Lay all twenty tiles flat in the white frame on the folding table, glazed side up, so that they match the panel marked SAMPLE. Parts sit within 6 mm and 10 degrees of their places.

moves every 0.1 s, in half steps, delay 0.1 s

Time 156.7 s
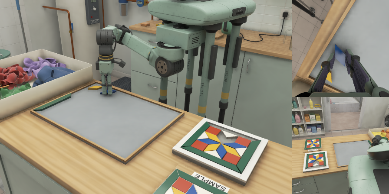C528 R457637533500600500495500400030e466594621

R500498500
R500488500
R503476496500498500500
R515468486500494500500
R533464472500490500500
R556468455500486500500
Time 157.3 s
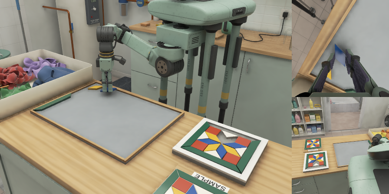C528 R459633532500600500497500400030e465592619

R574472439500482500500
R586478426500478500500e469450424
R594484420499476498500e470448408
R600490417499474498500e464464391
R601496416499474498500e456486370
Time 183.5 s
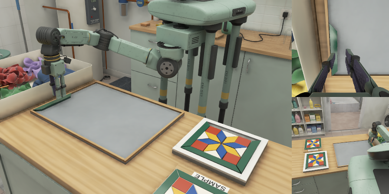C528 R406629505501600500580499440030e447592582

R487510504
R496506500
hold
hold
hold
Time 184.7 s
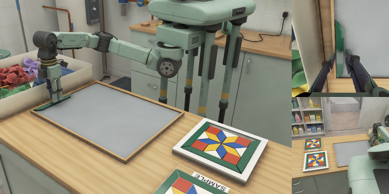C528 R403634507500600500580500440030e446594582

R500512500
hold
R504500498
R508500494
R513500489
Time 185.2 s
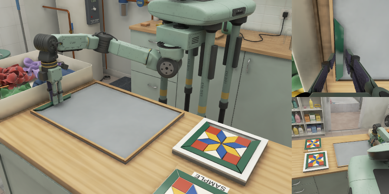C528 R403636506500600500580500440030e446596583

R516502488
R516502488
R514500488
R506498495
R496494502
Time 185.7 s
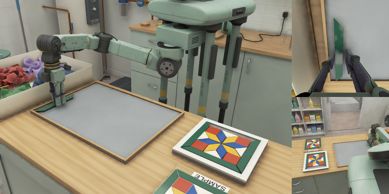C528 R407636503500600500580500440030e446596582

hold
hold
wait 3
R498506501500500500503
R498510501
R498508501
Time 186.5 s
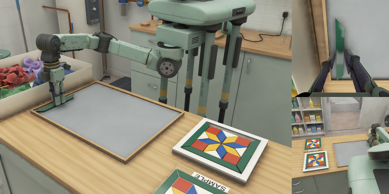C528 R406636504500600500580500440030e446595582

R500502500500500500486
R500500500
hold
hold
hold
hold
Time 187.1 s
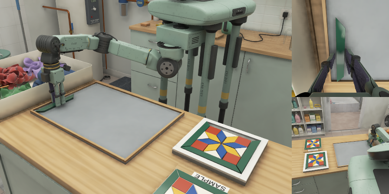C528 R406637504500600500580500440029e446596582

hold
hold
R500498500
R500488500
R504476500500502500500
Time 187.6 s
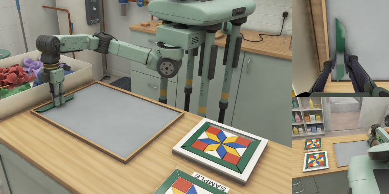C528 R406636504500600500580500440023e446595582

R521468494500506500500
R542464486500510500500
R567466478500518500500
R589470472500524500500
R604476466499528498500
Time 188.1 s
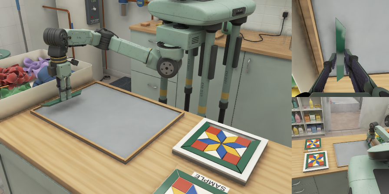C528 R417628500499600500573501432023e447591582

R617482462501530497500
R624490461501532497500
R622496462499532498500
R621498460499532498500e510464475
R623498459499532498500e512458465
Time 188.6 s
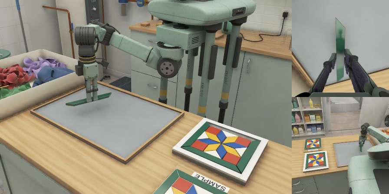C528 R448625491499600500551500414023e449584580

R621500460499532498500e499484453
R624500461499532498500e492502439
R619500461501532497500e490510427
R621500460501532497500e499498420
R623500459499532498500e503498411
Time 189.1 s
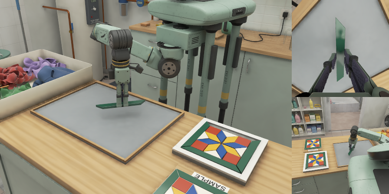C528 R481625480499600501523501403023e450579566

R624500461497532499500e508504403
R622500462499532498500e515504399
R617500462499532498500e523506393
R621498460499532498500e532506388
R621500460499532498500e543504389
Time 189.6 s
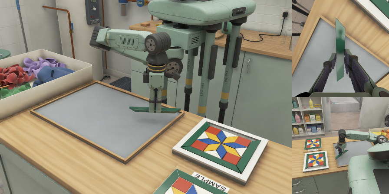C528 R514625470499600500493500400023e453579539

R621500460499532498500e554500393
R619500461499532498500e563502397
R621500460497532499500e571502400
R619502461497532499500e579508403
R621504460499532498500e587500414
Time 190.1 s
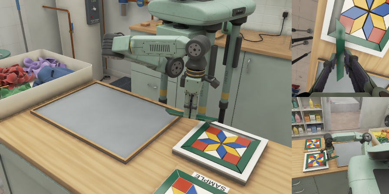C528 R547625460499600501464500407023e469579510

R619508461499530498500e591506422
R607510465497526499500e585520429
R586516471497522499500
R563518478499514498500
R546516484499508498500
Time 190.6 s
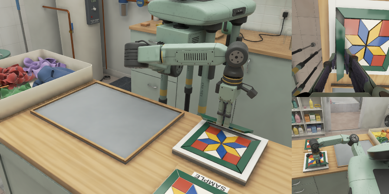C528 R575628451500600501442500418023e493582490

R526514489
R513512494
hold
hold
hold
hold
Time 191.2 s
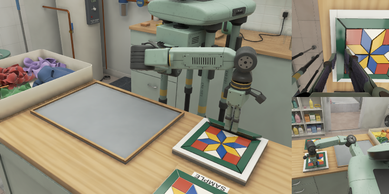C528 R580631450500600500441500420023e498583486

hold
R500502500500502500500
R499504498
R499506498
R499506498
R497506499
R497504499
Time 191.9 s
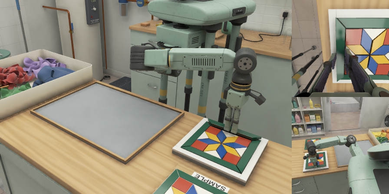C528 R580632449500600500440500420023e498583486

R497504499
R499504498
R500504500
hold
R498500501500500500510
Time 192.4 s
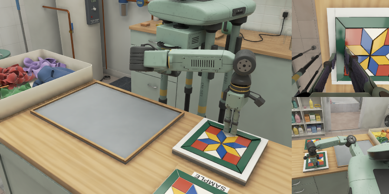C528 R579634449500600500440500420023e498584486

R498500501500500500505
R500500500
hold
hold
hold
R500486500
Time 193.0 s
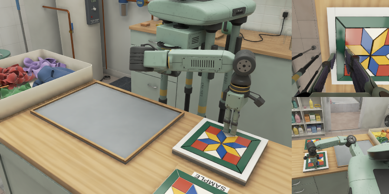C528 R579634449500600500440500420028e498584486

R499462498
R501414488
R503374479500500500540
R503364465498500501540
R505384455500500500540
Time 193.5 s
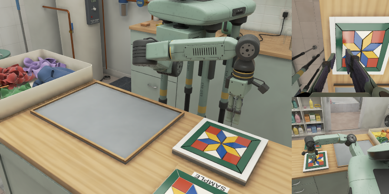C528 R579617447500600500440500420029e502577488

R505418446500500500540
R504446440501500502540
R504478436499500503540
R503502438498500501540
R501508444498500501540
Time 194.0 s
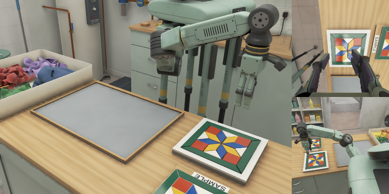C528 R581596432500600501440501420067e518571487

R501504453498500501540
R504498462498500501535
R502494472
R501494484
R501496493
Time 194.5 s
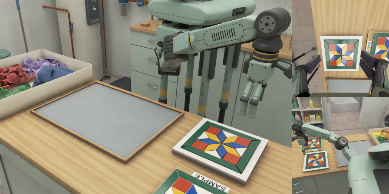C528 R581596421500600501440501420111e530573485

hold
hold
hold
hold
hold
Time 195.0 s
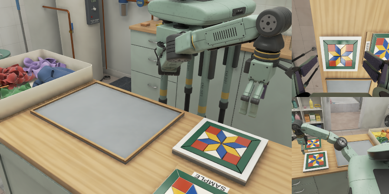C528 R581596420500600500440500420120e531573485

hold
hold
hold
hold
hold
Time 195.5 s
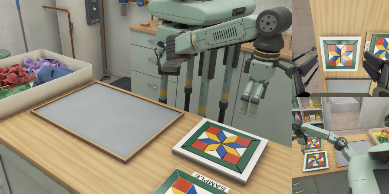C528 R581596420500600500440500420120e531573485

done
